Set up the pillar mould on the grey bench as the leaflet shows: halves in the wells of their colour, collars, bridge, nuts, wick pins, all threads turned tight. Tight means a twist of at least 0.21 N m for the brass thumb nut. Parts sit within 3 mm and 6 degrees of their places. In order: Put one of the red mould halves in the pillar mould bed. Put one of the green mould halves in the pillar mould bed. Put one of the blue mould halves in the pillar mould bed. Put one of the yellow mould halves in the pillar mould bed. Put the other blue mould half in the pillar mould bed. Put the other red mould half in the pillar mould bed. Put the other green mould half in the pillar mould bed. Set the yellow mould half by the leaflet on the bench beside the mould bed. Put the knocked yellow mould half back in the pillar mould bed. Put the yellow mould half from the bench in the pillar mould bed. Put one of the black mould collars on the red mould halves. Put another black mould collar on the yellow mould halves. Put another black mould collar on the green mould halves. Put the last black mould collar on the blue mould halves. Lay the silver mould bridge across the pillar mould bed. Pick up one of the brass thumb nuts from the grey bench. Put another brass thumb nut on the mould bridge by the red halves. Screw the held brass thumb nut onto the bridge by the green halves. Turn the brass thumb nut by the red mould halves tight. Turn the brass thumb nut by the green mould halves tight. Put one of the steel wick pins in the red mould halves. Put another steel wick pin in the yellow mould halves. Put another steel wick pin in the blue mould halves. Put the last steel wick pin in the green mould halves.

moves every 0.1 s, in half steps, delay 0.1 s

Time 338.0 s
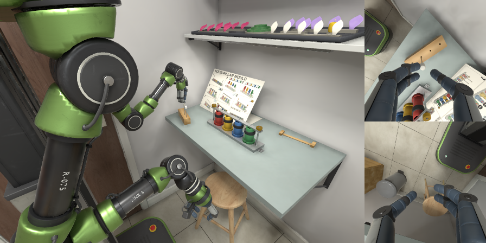C532 R506658341510599503413507548034t500474646i512525646m488525647e420599292 L493619510505599512538487591020t500519645i512482647m488482647e426609440

L499534497
hold
hold
Lt500496500i500504500m500505500
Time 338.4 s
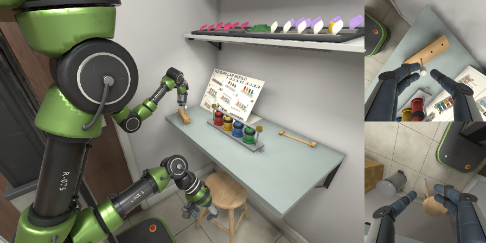C532 R506658341510599503413507548034t500474646i512525646m488525647e420599292 L493625510505599513538486591020t500519645i512482647m488482647e423610438

Lt500495500i500505500m500506500
Lt500495500i500505500m500506500
Lt500495500i500505500m500506500
Lt500495500i500505500m500506500
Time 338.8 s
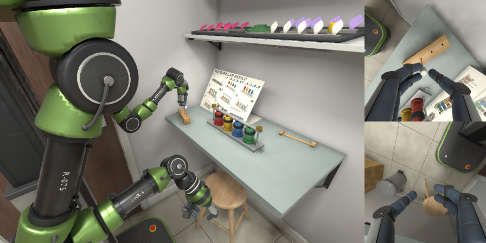C532 R506658341510599503413507548034t500474646i512525646m488525647e420599292 L493625510505599513538486591010t500514646i512486647m488487647e423610438

Lt500495500i500505500m500506500
Lt500500499i500501500
Lt500497498i500503498m500503498
Lt500493496i500505497m500505497
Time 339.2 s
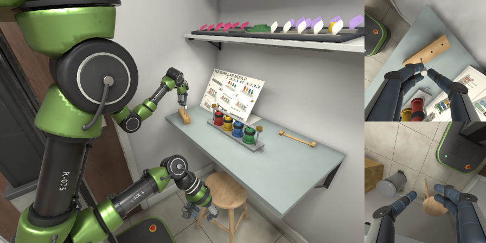C532 R506658341510599503413507548034t500474646i512525646m488525647e420599292 L493625510505599513538486591005t500513646i512489647m488492648e423610438

Lt500491496i500506497
L498494499t500493498i500504499m500503499
L498472499t500495498m500504498
L498448499
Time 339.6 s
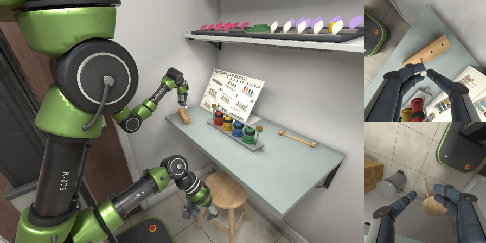C532 R506658341510599503413507548034t500474646i512525646m488525647e420599292 L493625510505599513538486591003t500511645i512489646m488492647e423610438

L498432499t500495498i500505498m500505498
L498432499
L498452499
L498472499t500494498i500505498
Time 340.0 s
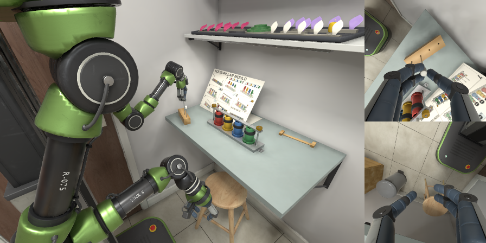C532 R506658341510599503413507548034t500474646i512525646m488525647e420599292 L493614510505599513538486591003t500511645i512490646m488492646e427608441

hold
Lm500505498
hold
Li500506498
hold
Lt500493498
L502494496t500493497
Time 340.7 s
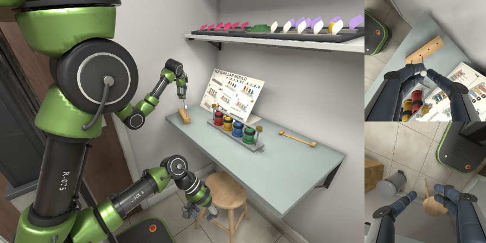C532 R506658341510599503413507548034t500474646i512525646m488525647e420599292 L493613510505599513538486591003t500510645i512490646m488492646e428608441

L512478490500504500500m500506497
L528458481501506498500i500507497
L561448462501514498500
L590446441501520498500
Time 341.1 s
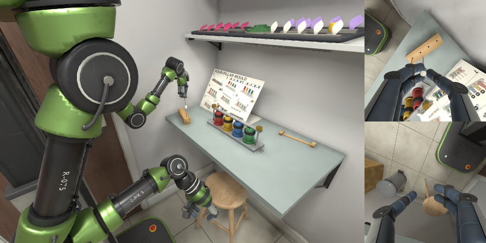C532 R506658341510599503413508548034t500474646i512525646m488525647e420599292 L497608508506599513541485590002t500510645i512490646m488492646e431606442

L614452420497526501500
L623458406496528503500
L628460398494530503500
L630462394493532505500
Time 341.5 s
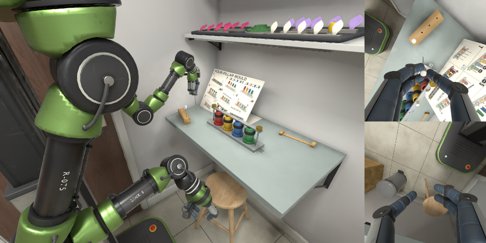C532 R506658341510599503413507548034t500474646i512525646m488525647e420599292 L514602496506599512552487584002t500510645i512490646m488492646e440602442

L630464394493532505500
L631466392494532503500
L630466394495530502500
L630468394495530502500
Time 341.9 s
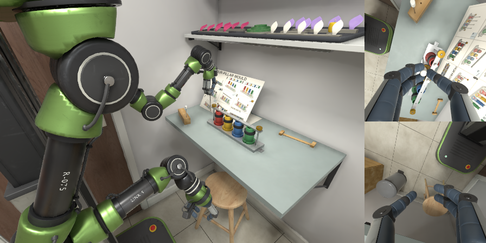C532 R506658341510599503413508548034t500474646i512525646m488525647e420599292 L535597479505600507566492574002t500510645i512490646m488492646e454595439

L630470394496530500500
L629476396498530499500
L620488405499528497500
L604500417499526497500
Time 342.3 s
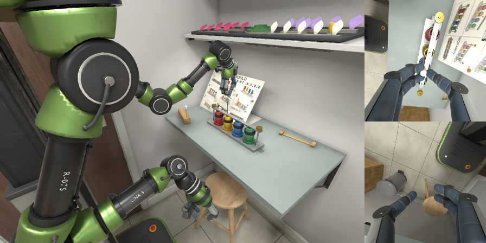C532 R506658341510599503413507548034t500474646i512525646m488525647e420599292 L559592461505600504579494561002t500510645i512490646m488492646e469582433

L576516440499520497500
L549524462
L524522483498506499500
hold
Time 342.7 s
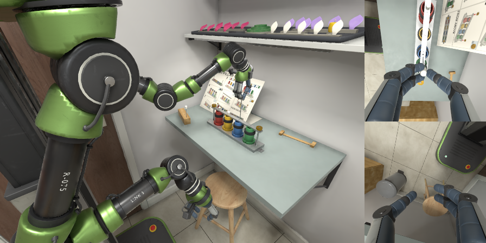C532 R506658341510599503413507548034t500474646i512525646m488525647e420599292 L569595453505600504584494554002t500510645i512490646m488492646e474577430

L501504498
hold
L497498501501500498500
L497498501
hold
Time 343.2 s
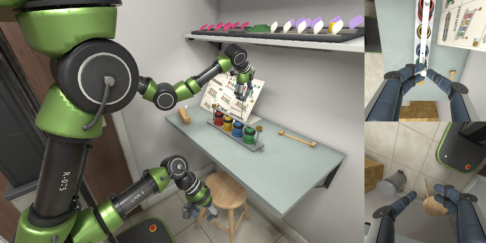C532 R506658341510599503413507548034t500474646i512525646m488525647e420599292 L570596453505600503584494554002t500510645i512490646m488492646e474577430

hold
hold
Li500508497m500505499
L495498502
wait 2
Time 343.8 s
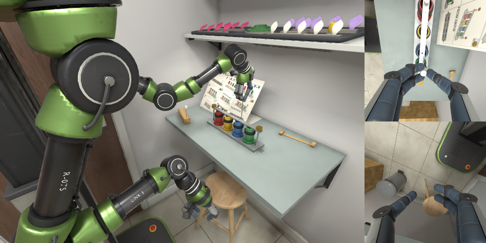C532 R506658341510599503413507548034t500474646i512525646m488525647e420599292 L570596453506600504584493554002t500510645i512490646m488492647e474577430

hold
hold
L495500504499500502500
L494500508498500504500
L492500511497500505500
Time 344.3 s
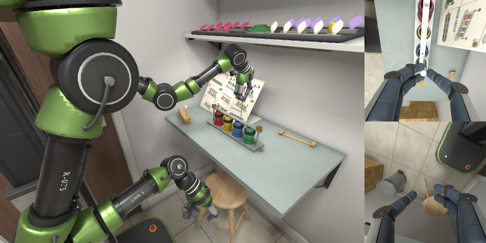C532 R506658341510599503413507548034t500474646i512525646m488525647e420599292 L569596453505600503584494554002t500510645i512490646m488492647e474577430

L492502511497500505500
L494504508
L495508504
L497510501
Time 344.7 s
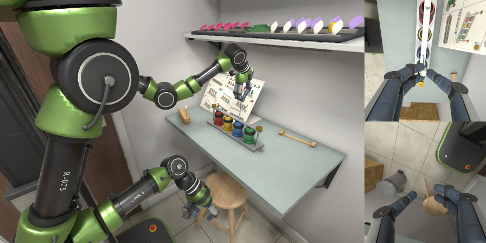C532 R506658341510599503413507548034t500474646i512525646m488525647e420599292 L568597455503600502584497554002t500510645i512490646m488492647e474577431

L497512501
L497512501
L497514501
L497498501
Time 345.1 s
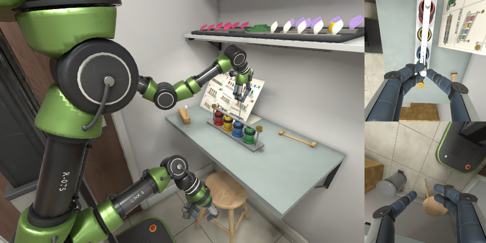C532 R506658341510599503413507548034t500474646i512525646m488525647e420599292 L569598455503600502584496554002t500510644i512490646m488492647e474577431

hold
hold
hold
hold
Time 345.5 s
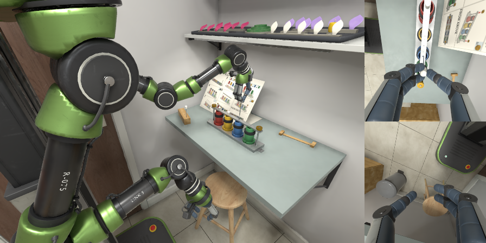C532 R507658341510599503413507548034t500474646i512525646m488525647e420599292 L569598455502600502584497554002t500510644i512490646m488493647e474577431

hold
L499490493
L503484486
L503484486
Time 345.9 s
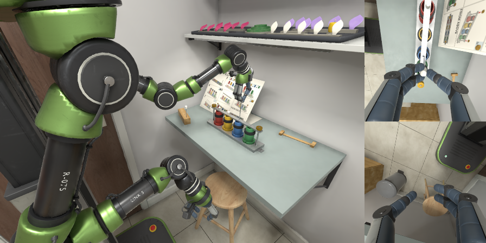C532 R506658341510599503413507548034t500474646i512525646m488525647e420599292 L569598454502600502584497554002t500510644i512490646m488492647e474577431

hold
hold
Lt500494498m500505497
hold
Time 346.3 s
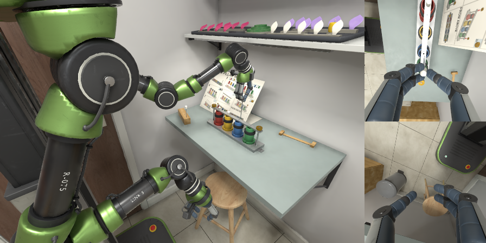C532 R506658341510599503413507548034t500474646i512525646m488525647e420599292 L569596453502600502584497554002t500510644i512490646m488493647e475576430

hold
hold
L496498503499500502500
L495500506498500504500
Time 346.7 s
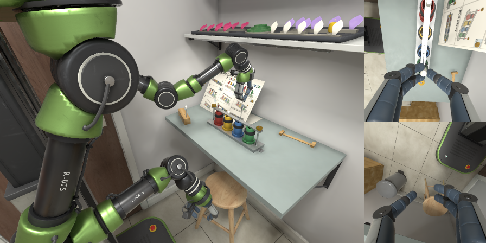C532 R506658341510599503413507548034t500474646i512525646m488525647e420599292 L569596453502600502584497554002t500510645i512490646m488493646e475576430

L495500509497500505500
L494502512495500504500
L494504511495500504500
L496506507
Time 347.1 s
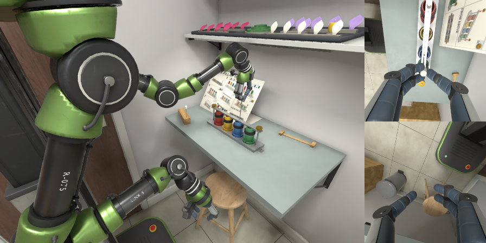C532 R506658341510599503413507548034t500474646i512525646m488525647e420599292 L569597454500600500584500554002t500510645i512490646m488493646e476575431

L496508503
L497510501
L496512500
L497514501
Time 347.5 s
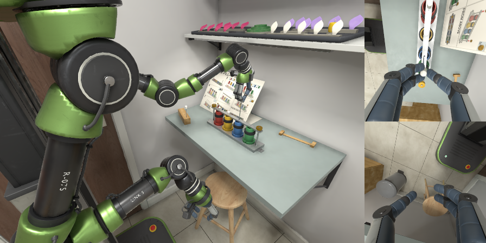C532 R506658341510599503413507548034t500474646i512525646m488525647e420599292 L569598455499600499584501554002t500510645i512490646m488493646e476574432

hold
L497498501
hold
hold
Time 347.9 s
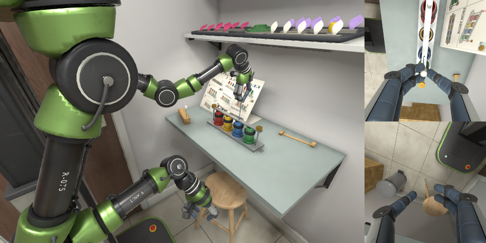C532 R506658341510599503413507548034t500474646i512525646m488525647e420599292 L569598455499600499584501554001t500510645i512491646m488493646e475574432

hold
hold
Li500507497m500503499
L497494494501500498500
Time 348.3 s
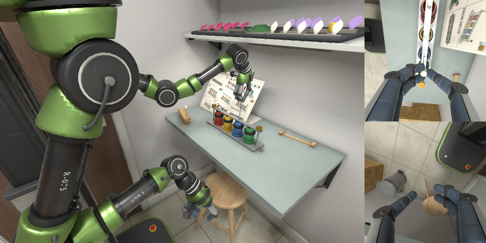C532 R506658341510599503413507548034t500474646i512525646m488525647e420599292 L569598455499600499584501554002t500510645i512491646m488493646e476574432

L497486485501500494500
L496482482502500492500
L496486487
hold
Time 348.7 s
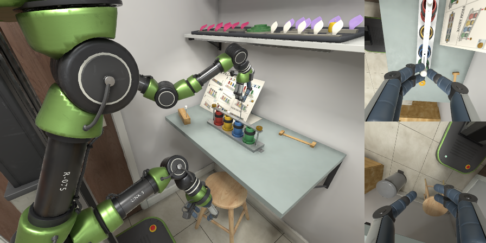C532 R506658341510599503413507548034t500474646i512525646m488525647e420599292 L569596452502600500584498554002t500510645i512491646m488493646e475576430

hold
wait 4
L495498502
L494500503503500499500
L492500507504500500500
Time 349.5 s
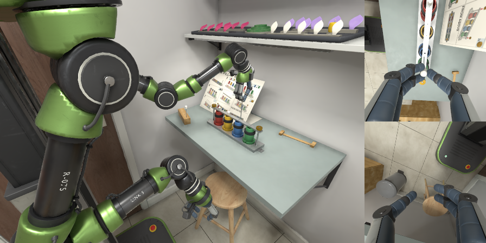C532 R506658341510599503413507548034t500474646i512525646m488525647e420599292 L569596452502600500584498554002t500510645i512491646m488493646e474576430

L494500508507500499500
L494502508
L495506504
L496510503
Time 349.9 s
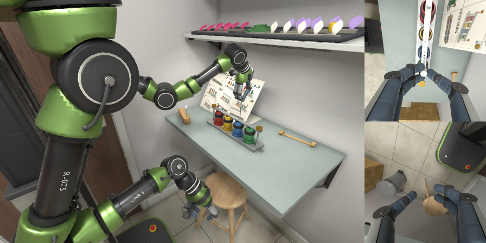C532 R506658341510599503413507548034t500474646i512525646m488525647e420599292 L568596453503600503584496554002t500510645i512491646m488493646e474577430

L497512501
L497514501
L497514501
L497510501
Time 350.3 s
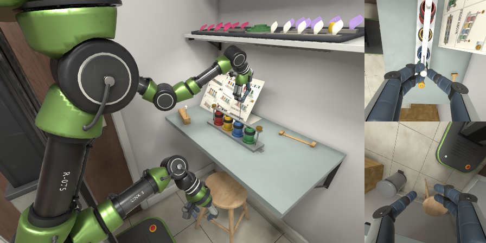C532 R506658341510599503413507548034t500474646i512525646m488525647e420599292 L568598454503600504584496554002t500510645i512491646m488493646e473578430

L496506500
hold
hold
L497498501
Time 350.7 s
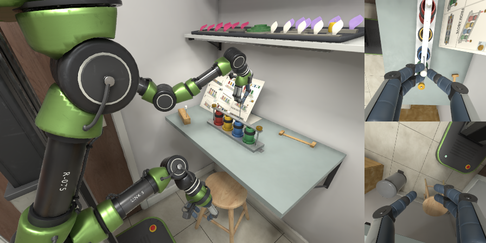C532 R506658341510599503413507548034t500474646i512525646m488525647e420599292 L568600454503600504584496554002t500510645i512491646m488493646e473579430

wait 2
L497518501
L499538502499500502500
L499558502
L499564502499500502500
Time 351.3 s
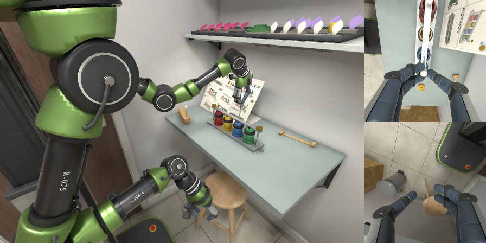C532 R506658341510599503413507548034t500474646i512525646m488525647e420599292 L568604454502600503584496554002t500510645i512491646m488493646e472579430

L499570502499500502500
L499568502497500501500
L499562502
L499552502499500502500
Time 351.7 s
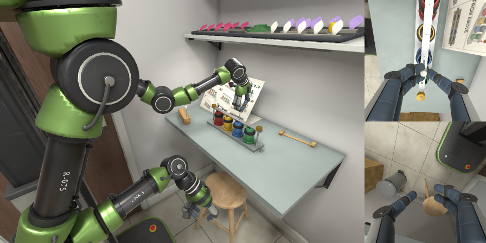C532 R506658341510599503413507548034t500474646i512525646m488525647e420599292 L568615454501600502584498554002t500510645i512491646m488493646e470582430

L497534501
L497518501
hold
hold
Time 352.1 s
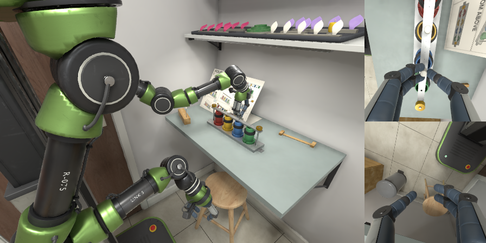C532 R506658341510599503413507548034t500474646i512525646m488525647e420599292 L568620454500600502584499554002t500510645i512491646m488493646e470582430

hold
L497500501
L497504501
L497506501
L497510501t500493497m500502500
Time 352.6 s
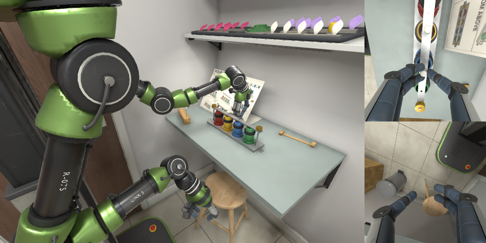C532 R506658341510599503413507548034t500474646i512525646m488525647e420599292 L568621454500600502584499554002t500510645i512491646m488493646e470582430

L497510501
L498512499
L498510499
L498510499
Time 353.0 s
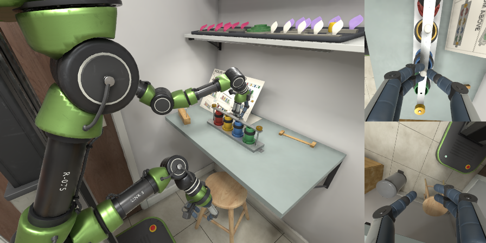C532 R506658341510599503413507548034t500474646i512525646m488525647e420599292 L569623454500600502584499554002t500510645i512491646m488492647e470582430

L496512500
L497498501
Lm500503499
hold
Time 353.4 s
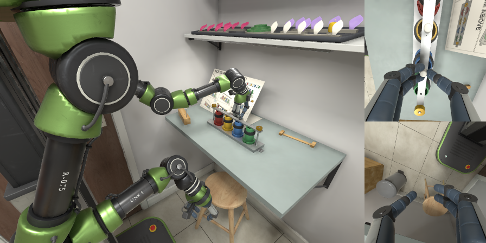C532 R506658341510599503413507548034t500474646i512525646m488525647e420599292 L569623454500600502584498554001t500510644i512491646m488492647e470582430

hold
hold
hold
L496498500
L496494500
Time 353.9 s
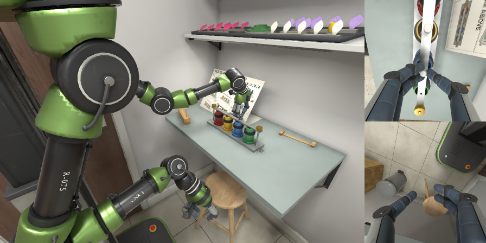C532 R506658341510599503413507548034t500474646i512525646m488525647e420599292 L569623454500600502584499554002t500510644i512490646m488492647e470582430

L496490498
L498488499502500501500
L499492497504500502500
L499498497
